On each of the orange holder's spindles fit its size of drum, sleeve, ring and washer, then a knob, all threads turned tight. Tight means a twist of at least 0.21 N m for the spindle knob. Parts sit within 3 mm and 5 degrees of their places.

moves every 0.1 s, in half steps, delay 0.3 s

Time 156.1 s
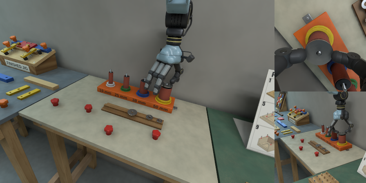C529 R542566395505600493418501442043t500464659i530595676m500530660r470595676e496430314

hold
Rt500499501m500502500
Rt500498502
Rt500496506m500504500
Rt500490511i500510495m500509507r500510495
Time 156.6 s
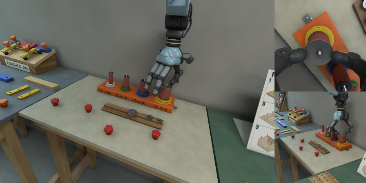C529 R542567395505600493418501442044t500463659i530595676m500531660r470595676e497431315

Rt500491512i500517491m500510511r500519490
Rt500495508i500517490m500507509r500520488
Rt500497503i500516489r500516489
Rt500501499i500514489
Rt500503496i500511491
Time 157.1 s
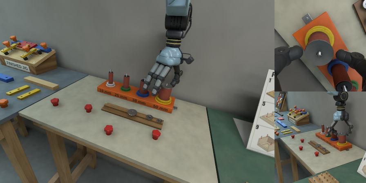C529 R542568395505600493418501442063t500454670i530607670m500541668r470608670e497431315

Rt500502497r500506495
Rt500503496
Rt500502498i500502499r500506495
hold
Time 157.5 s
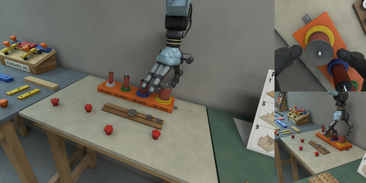C529 R542568395505600493418501442064t500454671i530622659m500541670r470615665e497431315

hold
R500478500t500503495m500496495r500508493
R498458498500502500500t500504497m500497499r500507494
R487442490500504500500t500504500i500498502m500493499r500504496
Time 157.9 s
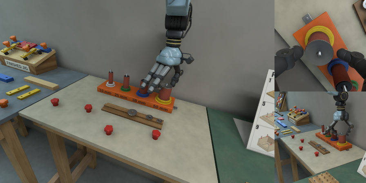C529 R542568395505600493418501442062t500456669i530625656m500541670r470617663e497431315

R472446479502508502500t500501498i500499500m500499497r500504496
R448468464504510502500t500501500m500499499r500502498
R428498449504512502500t500503500i500498501m500495498r500497502
R415528439504512502500t500499497i500504497m500501498r500501499
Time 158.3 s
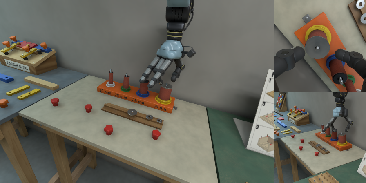C529 R541559394505600493417501444053t500460666i530624658m500537669r470622659e494427312

R417544440503512504500t500499499i500505496m500501499
R419556440503512504500t500498501i500505496m500504501
R422562444503514504500t500497503i500505496m500505504
R426566447504514502500t500496505i500502498m500505505
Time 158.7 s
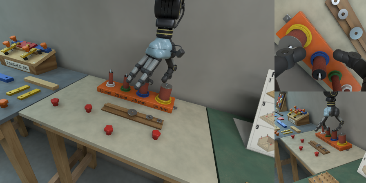C529 R526560383504600496413501451049t500462664i530619662m500534665r470622659e488417306

R435566452504512502500t500499500m500499497
R452556464502508502500t500503496m500498499
R468544478502506502500t500506495i500497502m500493498r500497503
R485524490t500502497i500500499m500501500r500501500
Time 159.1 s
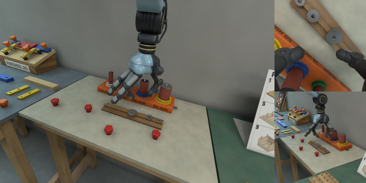C529 R511573372502600499409501459059t500458667i530624658m500541669r470624657e484413305

Rt500502499i500499501m500496498r500499501
Rt500504499i500496504m500493497r500495504
Rt500506499i500493505m500488496r500492507
Rt500498500i500502499m500503499r500504496
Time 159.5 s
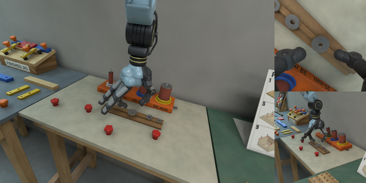C529 R505581368501600500407501463051t500462663i530622658m500536667r470624657e484414307

R500510500r500505496
R500528500m500509501
R498530500r500505496
R498510500t500499499r500504496
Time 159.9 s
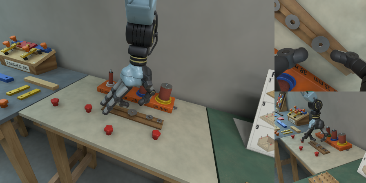C529 R505580368501600500407501463042t500465662i530620660m500531664r470618663e484414307

R498500500t500500499
R500512500r500504497
R502528500t500499500
R502526502
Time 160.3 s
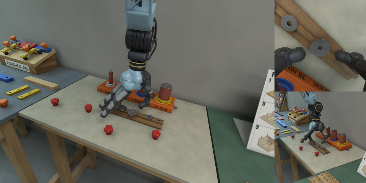C529 R505584368501600500407500463053t500461662i530624657m500537664r470622660e485417310

R500518500r500501499
R498512500
R500508500
hold
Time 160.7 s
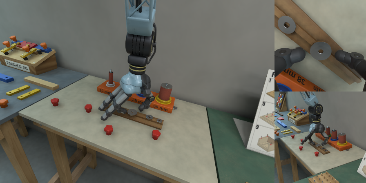C529 R505588368500600500407500463053t500461662i530624657m500537664r470625657e487419312

hold
Rt500502497m500498497
Rt500505496m500495496
hold
Rm500496498
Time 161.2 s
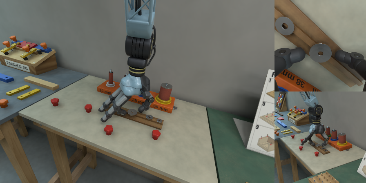C529 R505590368500600500407500463053t500461662i530624657m500537664r470624657e487420313

Rm500497499
Rt500501500m500494499
Rt500502501m500495500
Rm500495500
Rt500505500m500495500
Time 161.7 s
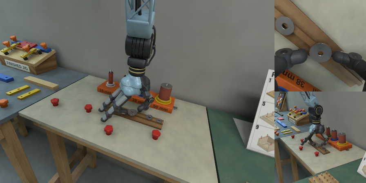C529 R505590368501600500407500463043t500465657i530624657m500532660r470624657e487420313

Rt500506500m500495500
Rm500495500
Rt500500499m500499500
Rt500502498i500498502m500494497r500498502
